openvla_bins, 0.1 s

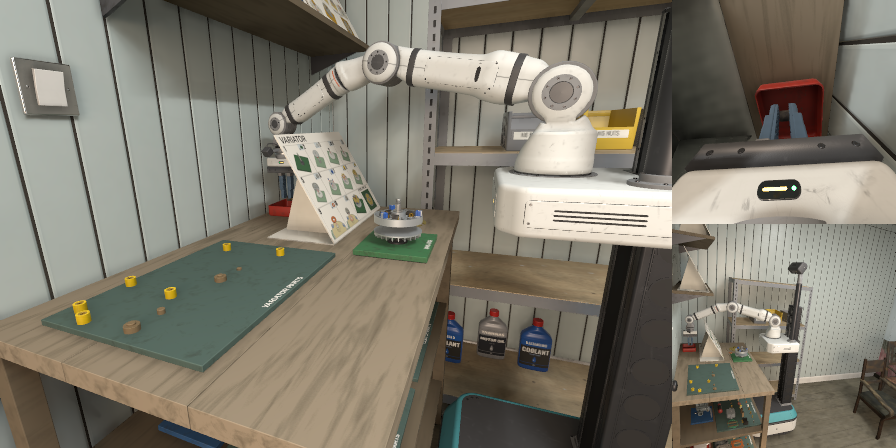R -160 -97 1168, 3 97 26, -92 -7 38, 14. Base. Camera 1117, -2 -97 -26

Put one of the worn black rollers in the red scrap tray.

129 135 130 128 128 129 28 128 128 128
